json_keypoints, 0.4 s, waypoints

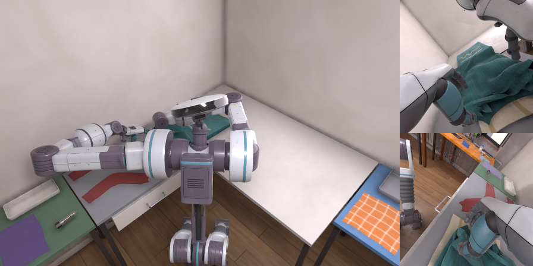R 331 294 76, 14 -12 -98, -73 66 -18, 58, tips 21 19 153, 30 97 154, 6 97 154. L 466 429 74, 13 -11 -98, -73 66 -17, 72, tips 21 -12 153, 30 -104 155, 6 -104 155. Base. Camera -788 -133 1292, 74 10 -66, 9 -99 -5
{"right": {"points": [314.5, 308.5, 194.0, 359.3, 268.0, 83.2, 302.7, 319.7, 68.8], "thumb": [21.4, 18.7, 153.2], "index": [30.0, 97.0, 154.5], "middle": [5.8, 97.3, 154.4]}, "left": {"points": [450.5, 442.2, 192.5, 433.0, 459.2, 66.3, 500.0, 398.1, 82.4], "thumb": [21.4, -11.9, 153.3], "index": [29.6, -104.2, 154.6], "middle": [5.7, -104.4, 154.5]}, "base": [0.0, 0.0, 0.000]}

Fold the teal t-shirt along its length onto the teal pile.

{"right": {"points": [313.0, 308.9, 158.1, 357.9, 268.5, 47.3, 301.2, 320.4, 32.9], "thumb": [21.6, 18.3, 153.2], "index": [30.0, 97.1, 154.5], "middle": [5.8, 97.8, 154.4]}, "left": {"points": [449.8, 442.0, 160.2, 432.5, 458.9, 34.0, 499.1, 398.1, 50.0], "index": [29.5, -104.4, 154.6], "middle": [5.7, -104.7, 154.6]}, "base": [0.1, 0.0, 0.000]}
